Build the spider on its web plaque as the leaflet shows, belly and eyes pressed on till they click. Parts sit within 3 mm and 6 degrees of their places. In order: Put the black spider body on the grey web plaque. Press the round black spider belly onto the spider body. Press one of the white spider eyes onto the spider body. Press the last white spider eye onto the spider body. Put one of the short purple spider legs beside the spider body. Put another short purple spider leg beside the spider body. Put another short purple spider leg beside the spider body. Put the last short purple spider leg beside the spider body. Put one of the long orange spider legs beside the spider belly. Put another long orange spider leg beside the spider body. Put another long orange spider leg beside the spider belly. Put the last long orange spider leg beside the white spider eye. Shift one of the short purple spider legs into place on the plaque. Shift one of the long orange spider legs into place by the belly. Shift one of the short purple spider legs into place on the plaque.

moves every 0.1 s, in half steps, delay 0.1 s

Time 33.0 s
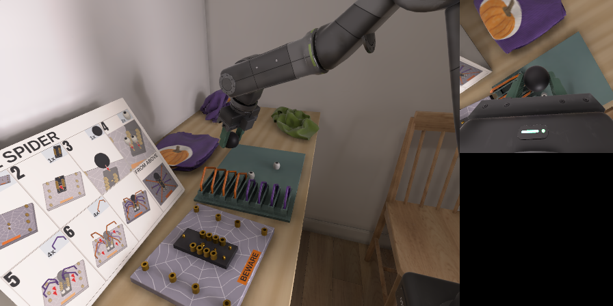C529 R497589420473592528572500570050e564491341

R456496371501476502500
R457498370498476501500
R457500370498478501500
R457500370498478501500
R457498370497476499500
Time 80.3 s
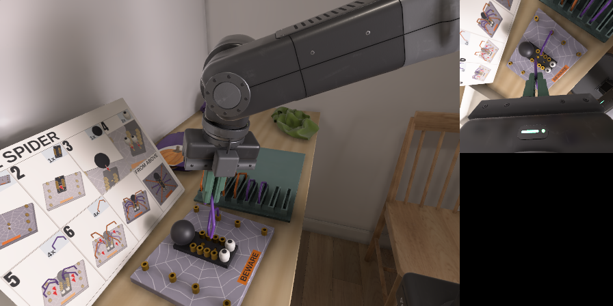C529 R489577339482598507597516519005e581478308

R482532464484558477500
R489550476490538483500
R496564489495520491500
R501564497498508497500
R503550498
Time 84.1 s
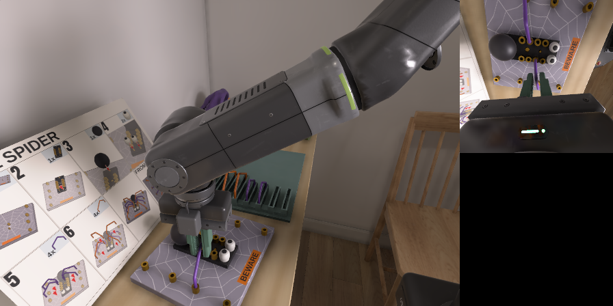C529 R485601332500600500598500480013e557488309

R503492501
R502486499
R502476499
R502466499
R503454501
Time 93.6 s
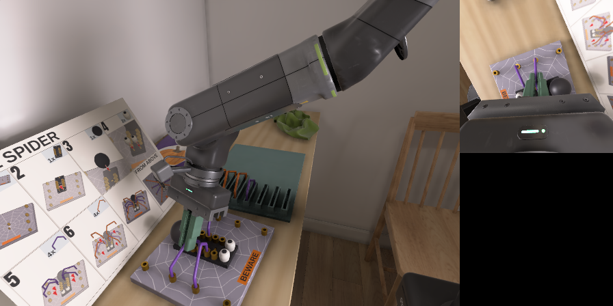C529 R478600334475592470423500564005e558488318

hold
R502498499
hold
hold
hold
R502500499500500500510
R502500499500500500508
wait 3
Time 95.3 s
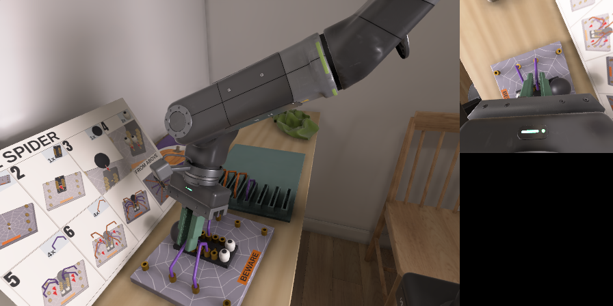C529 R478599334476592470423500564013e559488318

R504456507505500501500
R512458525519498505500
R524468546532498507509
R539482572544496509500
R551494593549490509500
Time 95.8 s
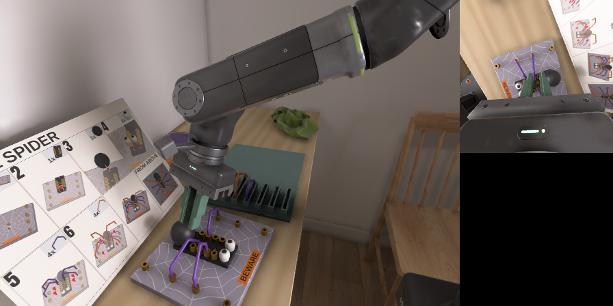C529 R482589341472595486423486562013e570482314

R561500606544486505500
R567504612533484497500
R571508611520482486500
R574510608509480476500
R569516596497482467500
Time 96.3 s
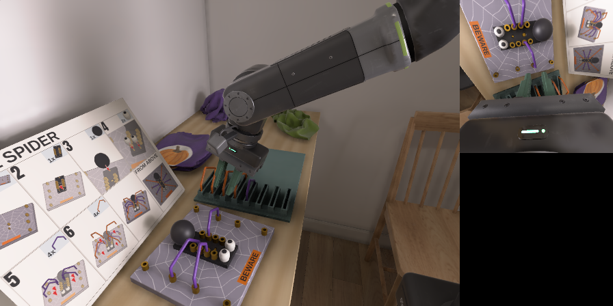C529 R497589367473596510415471545022e576481318

R562522580488484463500
R546524556486488469500
R531522533490492478500
R514516513496498489500
R504510502500500496500
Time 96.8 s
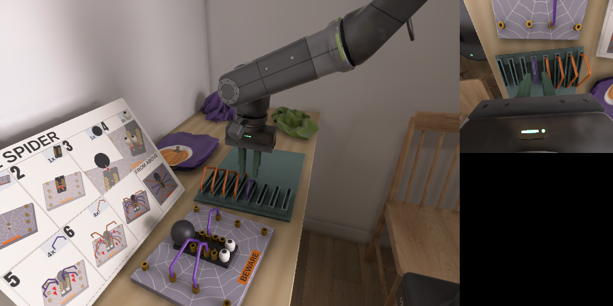C529 R511595385498600500406498533022e568486330

hold
hold
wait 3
R502500496
hold
hold
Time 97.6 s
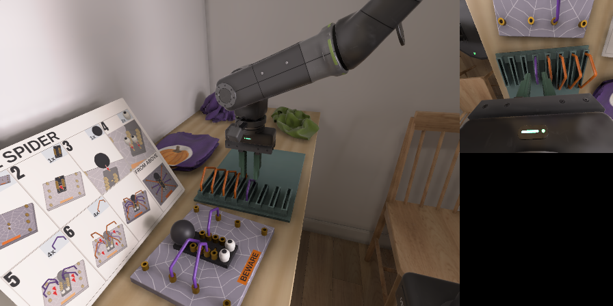C529 R511596386500600500406500533022e566487331

R503504501
R503512501
R503522501
R501526502
R503520501
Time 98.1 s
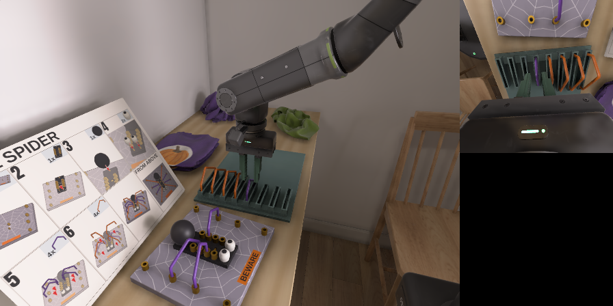C529 R511599386500600500406500533022e565488332

R502512499
hold
hold
R502498499501500502478
hold
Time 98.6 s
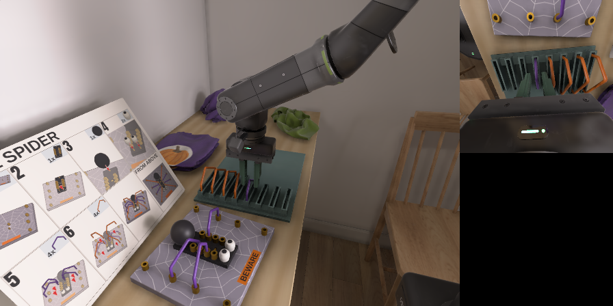C529 R511602386500600500406500533022e564489333

hold
hold
hold
hold
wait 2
R501492497
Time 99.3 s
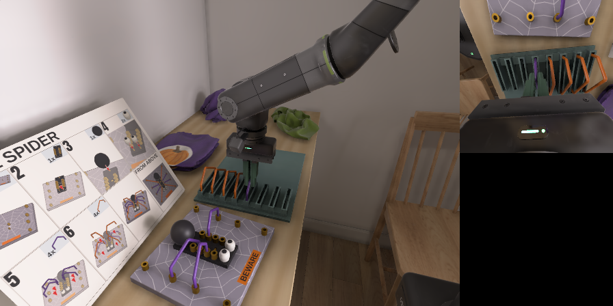C529 R511602386500600500406499533005e564489333

R501484497
R502466499
R502446499
R500424496501502502500
R496412489502504503500
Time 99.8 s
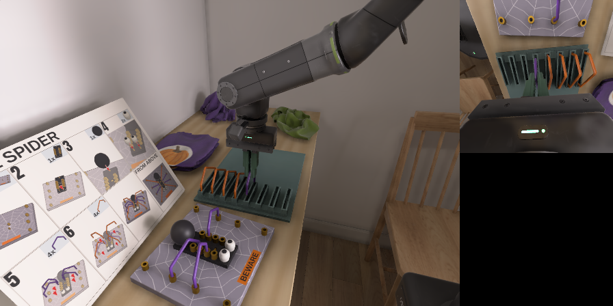C529 R511593386499600501406499533005e567487331

R484422468506510510500
R469442442510518517500
R455466410508526518500
R446486390503534512500
R450508390494534497500
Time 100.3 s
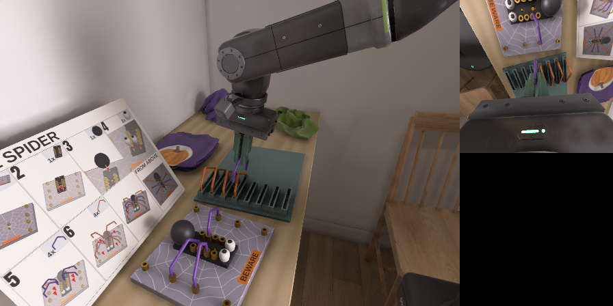C529 R502578368488599508415486551005e578480317

R460526403485528486500
R475550433486520483500
R488566463490512487500
R495566484
R500554496
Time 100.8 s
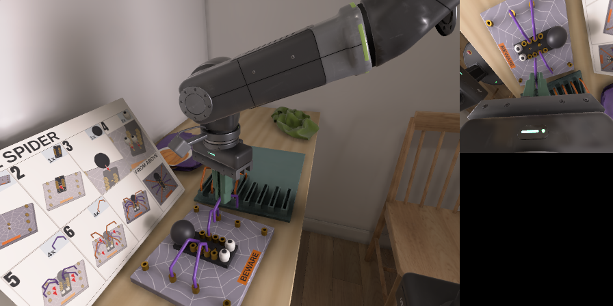C529 R495591352500600501424500565005e566484316

R503534498
R503516501
hold
R503500501
hold
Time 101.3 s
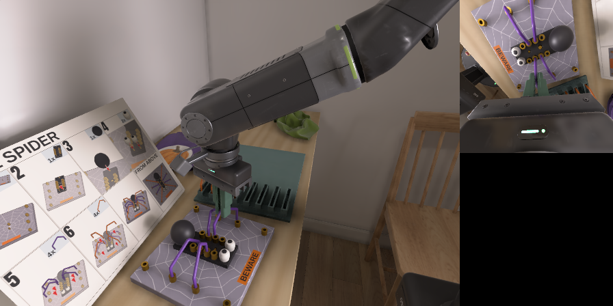C529 R495596352500600500424499565005e563485317

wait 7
R503500498
R503502498
R503506498
R502508499
R502510499
R502510499
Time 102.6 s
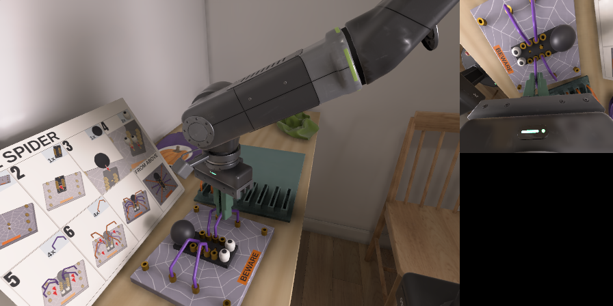C529 R496597352500600500424500565005e563485317

R502510499
R502510499
R502508499
R502504499
R502502499
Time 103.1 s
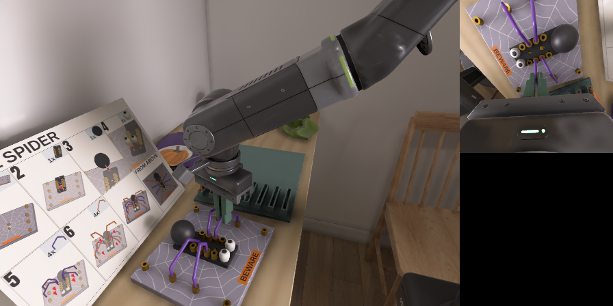C529 R495600352500600501424499565005e561486317

hold
hold
hold
hold
R502498499
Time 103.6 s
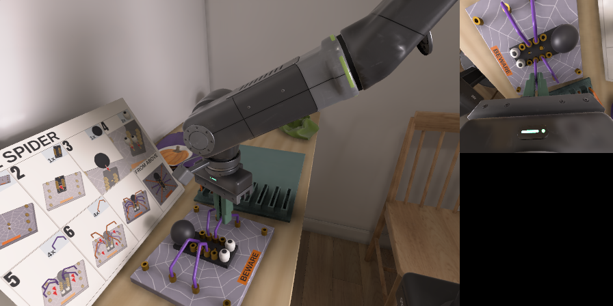C529 R495600352500600501424499565005e561486317

hold
hold
hold
R502500499500500500510
R502500499500500500508
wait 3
R503496501
R503492501
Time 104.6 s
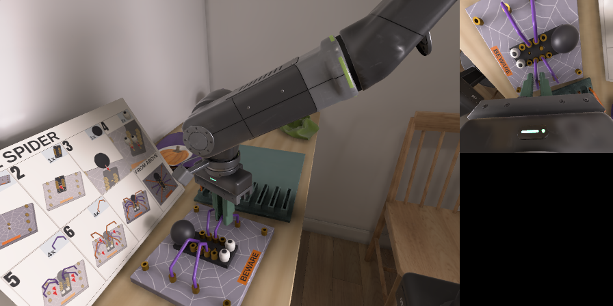C529 R495600352500600500424500565013e561486317

R502482499
R502472499
R502458499
R502450503501498502500
R506452522508494507500
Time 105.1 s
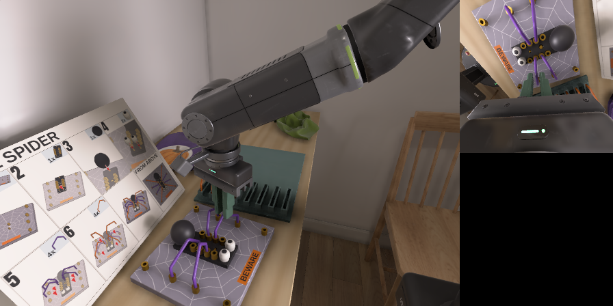C529 R495595352500600501424499565013e564485316

R507462549516488512509
R516480583523478512500
R523500612530472508500
R530514624533470490500
R535520621531472470500
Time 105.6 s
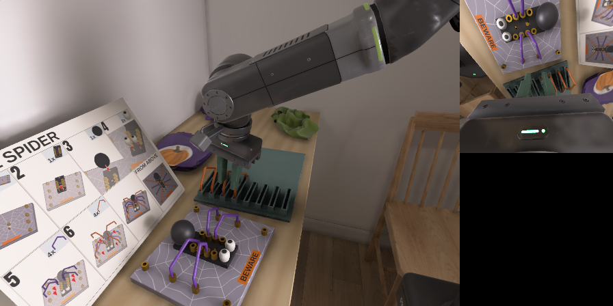C529 R499588372491598519414483548022e570483320

R529522599526480462500
R522522570521486465500
R513518539512492477500
R509512516506498490500
hold
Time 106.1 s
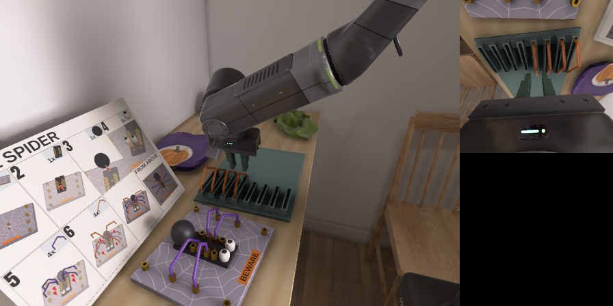C529 R505593392513593536406500533022e560489327

R502500499
hold
hold
R502506499
R502516499
R500524500
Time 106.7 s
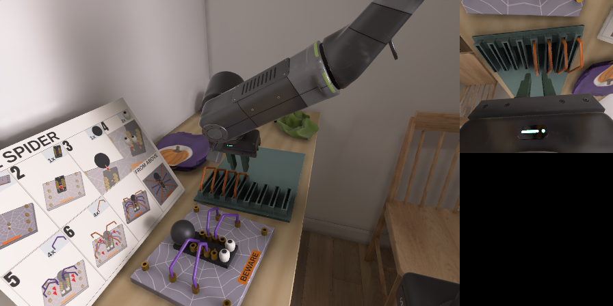C529 R505594392513592536406500533022e559489327

R502528499502500499500
R502524499
R502514499
R502504499
hold
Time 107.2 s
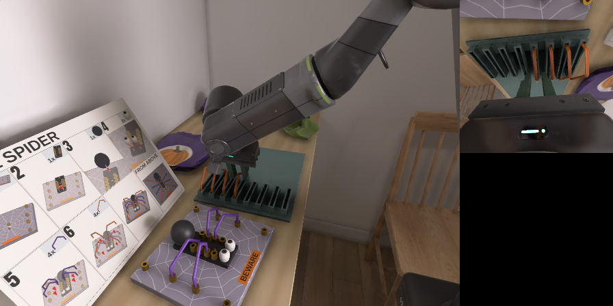C529 R505600393513592537406500533022e556491328

R502498499500500500478
hold
hold
hold
hold
hold
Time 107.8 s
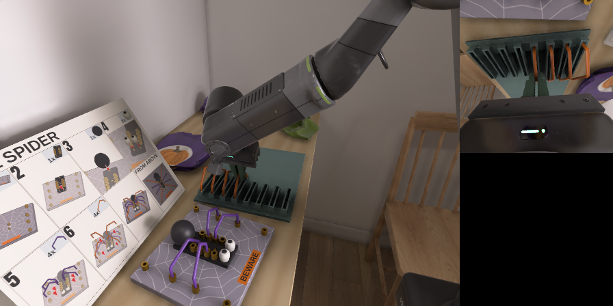C529 R505601393514592537406500533005e556491328

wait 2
R501494497
R501486497
R502470499
R502454499
R502432499
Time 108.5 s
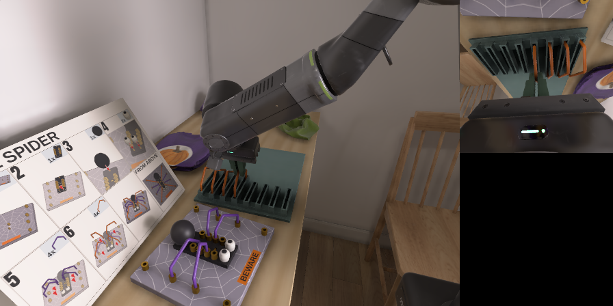C529 R505596393513592537406500533005e558490327

R500420496499498503500
R488420484496490509500
R474430467493480516500
R455450443491468521500
R441472421492456523500
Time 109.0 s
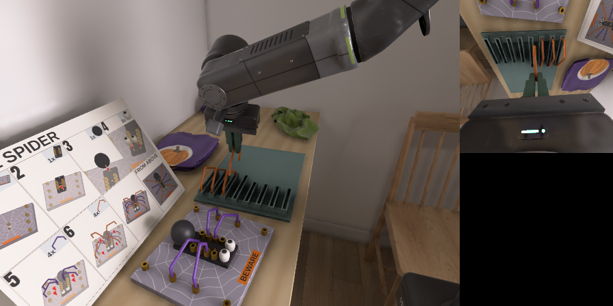C529 R501577387502594535403493523005e568484322

R433490407500450512500
R431502404505450497500
R439522415511456487500
R455538434515466482500
R474556459511480487500
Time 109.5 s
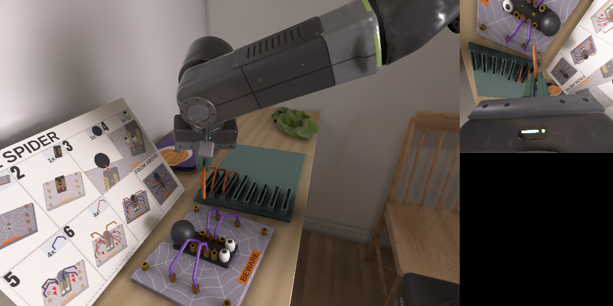C529 R483578364487593534402493480005e569483313

R489566481505490493500
R499560494502496496500
R501546497
R503528501
R503512501
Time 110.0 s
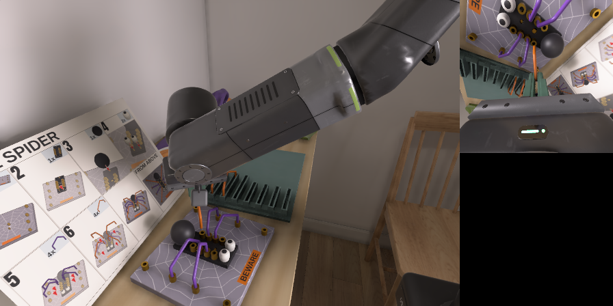C529 R481593360490592538404500473005e558487312

R503504501
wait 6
R503498501
hold
hold
hold
